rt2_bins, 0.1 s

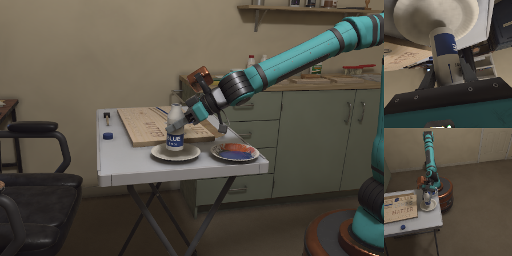R 814 -97 97, 77 -31 -56, 38 93 0, 52. Camera 1026 918 413, -25 -92 -30, -97 25 3

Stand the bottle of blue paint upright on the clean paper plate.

0 128 128 128 128 128 128 149
